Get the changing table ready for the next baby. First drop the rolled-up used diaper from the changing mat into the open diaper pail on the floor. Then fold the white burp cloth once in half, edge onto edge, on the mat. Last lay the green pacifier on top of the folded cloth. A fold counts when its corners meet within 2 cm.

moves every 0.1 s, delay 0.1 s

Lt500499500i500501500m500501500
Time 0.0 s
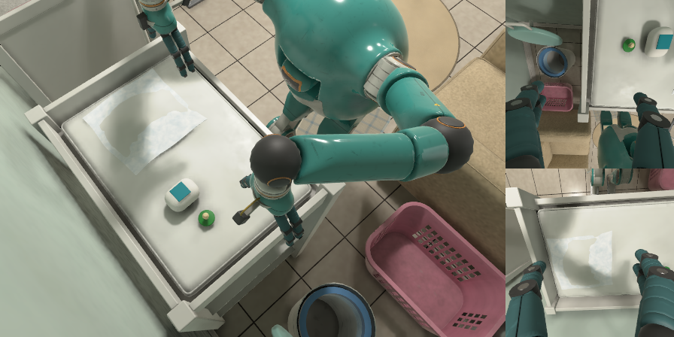C566 R449675406501600500565500424126t500425646i512574647m488574647e442634478 L508673304500600500435501576126t500575645i512426647m488426647e578633320

L496502502t500491500i500509500m500509500
L489505505t500488500i500512500m500512500
L480510510500499500500t500489500i500511500m500511500
L470515514t500495500i500499500m500499500
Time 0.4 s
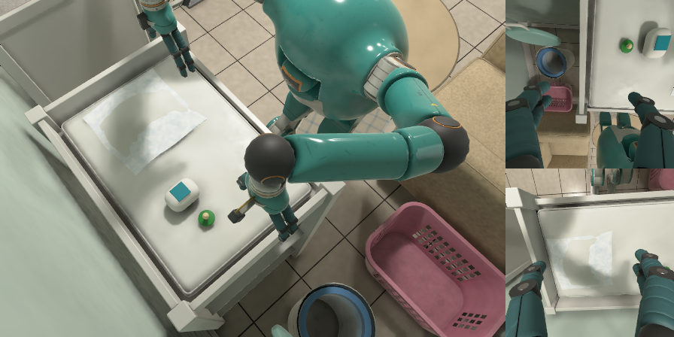C566 R449675406500600500565500424126t500425646i512574647m488574647e442634478 L504674306500600500435500576111t500565646i512436647m488436647e577634320

L463519518500499500500t500496501i500504501m500504501
L459521520t500502500i500504500m500504500
L458522520500498501500t500499499i500503499m500503499e463503510
L457522520t500498499i500502499m500502499e462504512
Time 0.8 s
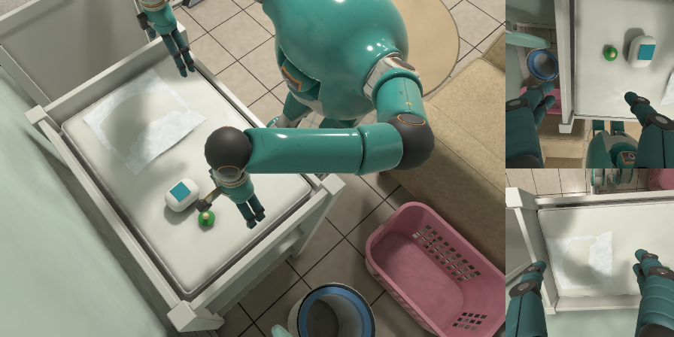C566 R449675406500600500565500424126t500425646i512574647m488574647e442634478 L488683314501600500434501575104t500562646i512441647m488441647e564635322

L457522521500499500500t500492501i500504501m500504501e460509513
L457522521500499500500t500483501i500513501m500513501e459512515
L457523520500498501500t500499500i500503500m500503500e460514517
L457522521t500496500i500505500m500505500e460515520
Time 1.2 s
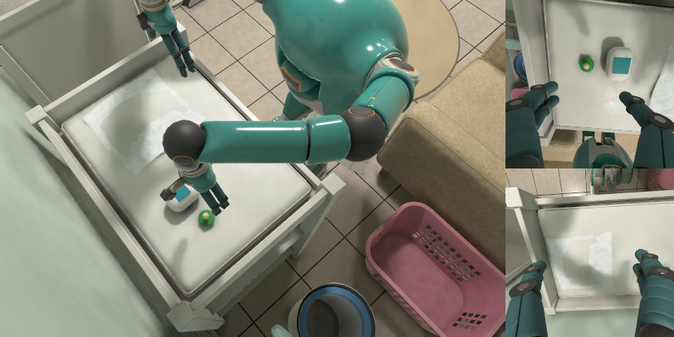C566 R449675406501600500565500424126t500425646i512574647m488574647e442634478 L469693323501600500432501574085t500550647i512448648m488448648e546638328

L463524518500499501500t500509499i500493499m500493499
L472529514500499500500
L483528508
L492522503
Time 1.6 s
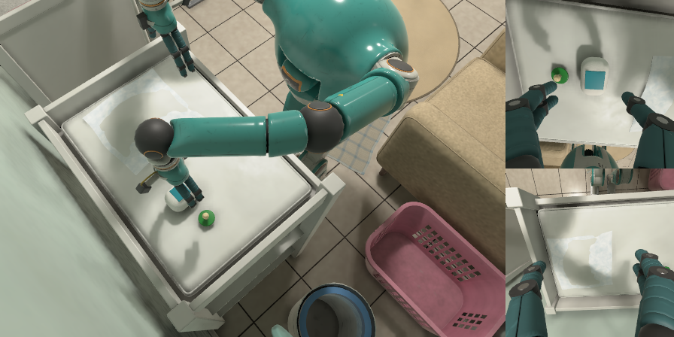C566 R449675406500600500565500424126t500425646i512574647m488574647e442634478 L455704330501600500431500572097t500558646i512444647m488444647e530646335

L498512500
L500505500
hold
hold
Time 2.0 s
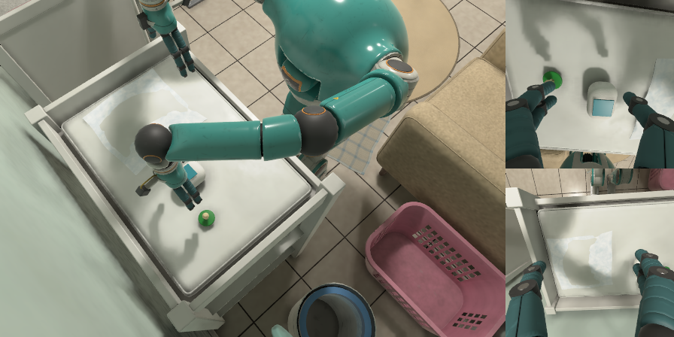C566 R449675406500600500565500424126t500425646i512574647m488574647e442634478 L454709330500600500431500572100t500559646i512442647m488442647e528649335

hold
L502501507t500493500i500505500m500505500
L504503515
L506504524500501500500t500495500i500505500m500505500
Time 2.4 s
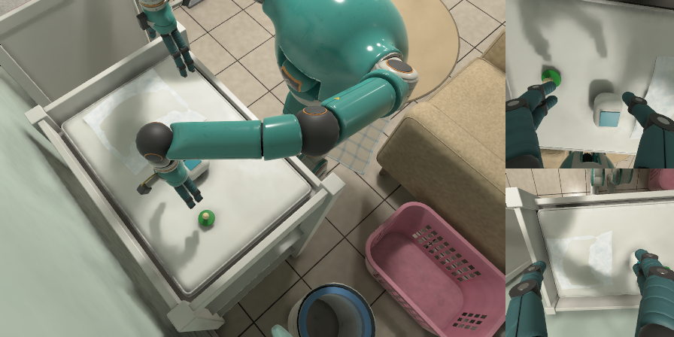C566 R449675406501600500565500424126t500425646i512574647m488574647e442634478 L454709332500600500431500573094t500556646i512445647m488445647e529649335

L508507529500502500500i500503500m500503500
L507512527
L506519521t500502500i500502500m500502500
L503524511t500495500i500507500m500507500
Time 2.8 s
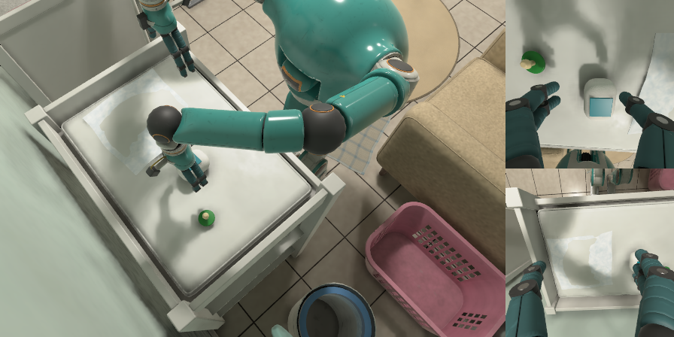C566 R449675406501600500565500424126t500425646i512574647m488574647e442634478 L457713344500600500433500574088t500553646i512448646m488448646e531646335

L501526503t500499500i500502500m500502500e497507498
L500522500i500499500m500499500
L500516500
L500510500
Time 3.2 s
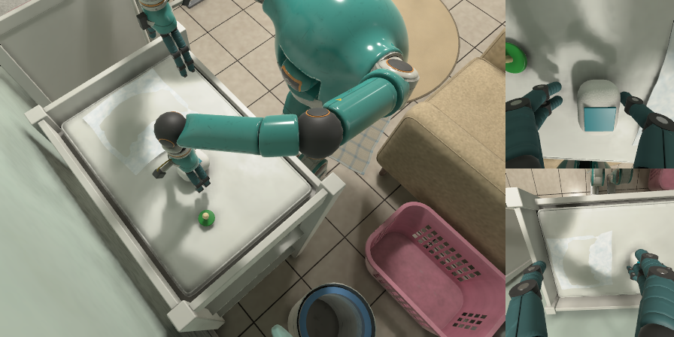C566 R449675406501600500565500424126t500425646i512574647m488574647e442634478 L458723346500600500432500574085t500553646i512451647m488451647e530648334

hold
hold
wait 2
L501500503500499500500t500497500i500502500m500502500
L503500507500497500500t500495500i500504500m500504500
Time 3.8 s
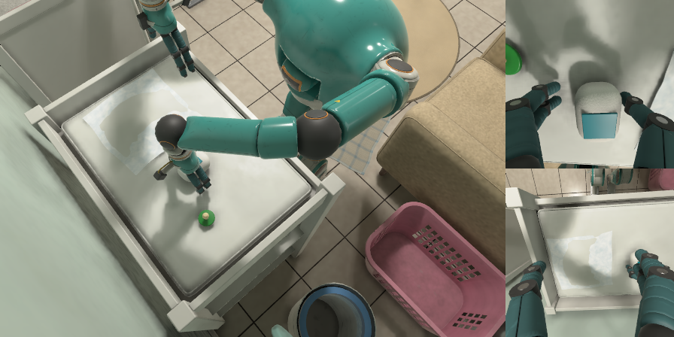C566 R449675406501600500565500424126t500425646i512574647m488574647e442634478 L458725346500600500432500574086t500553646i512450647m488450647e530650333

L504499510500495500500t500497500i500502500m500502500
L505499512500493500500t500495500i500504500m500504500
L504500511500494500500t500500499i500500501m500500501
L503501508500496500500t500501500i500499500m500499500
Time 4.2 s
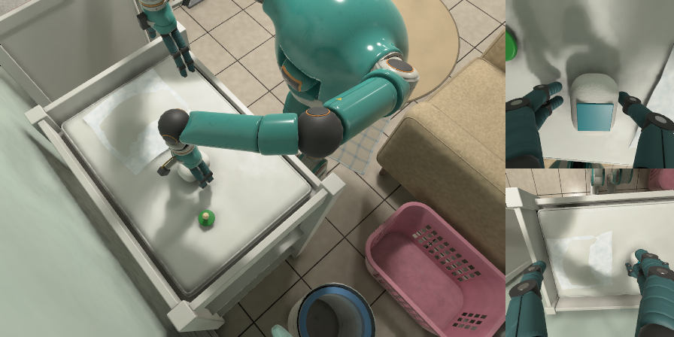C566 R449675406501600500565500424126t500425646i512574647m488574647e442634478 L459725350500600500427500569078t500548646i512453646m488453646e530648334

Li500499500m500499500
hold
hold
Lt500495500i500505500m500505500
hold
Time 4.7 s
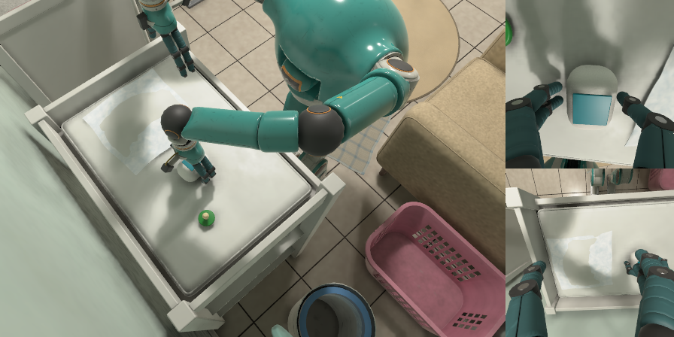C566 R449675406501600500565500424126t500425646i512574647m488574647e442634478 L460725352500600500425500566080t500549646i512452647m488452647e531647334

Li500505500m500505500
Lt500498500i500505500m500505500
Lt500498500i500505500m500505500
Lt500496500i500505500m500505500
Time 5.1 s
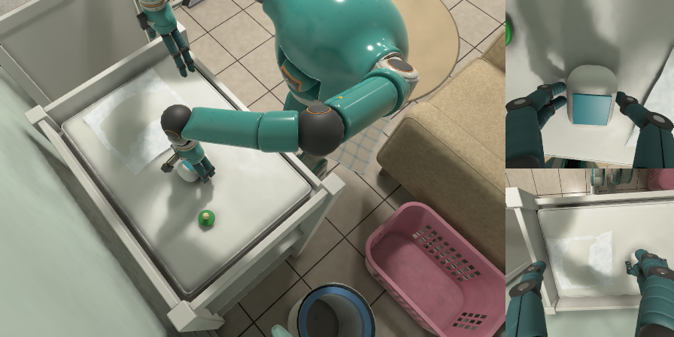C566 R449675406501600500565500424126t500425646i512574647m488574647e442634478 L460725352500600500425500566069t500544646i512458647m488458647e531647334

Lt500496500i500505500m500505500
Lt500495500i500505500m500505500
Lt500500499i500505500m500505500
Lt500499500i500501500m500501500
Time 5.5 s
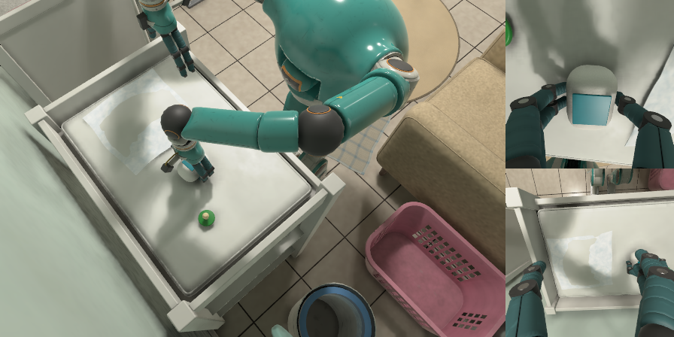C566 R449675406501600500565500424126t500425646i512574647m488574647e442634478 L460725352500600500425500566061t500541646i512463647m488463647e531647334

Lt500492499i500505499m500505499
Lt500484498i500509498m500509498
Lt500480496i500513497m500513497
Lt500482497
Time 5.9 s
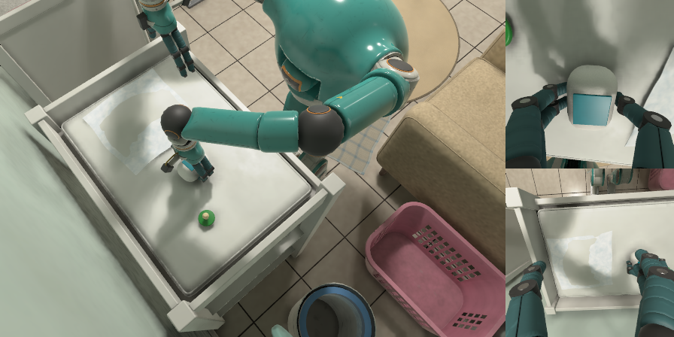C566 R449675406501600500565500424126t500425646i512574647m488574647e442634478 L460725351500600500425500566057t500539645i512465647m488465647e531647334

Lt500481496i500515497m500515497
Lt500483497
hold
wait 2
L500492500
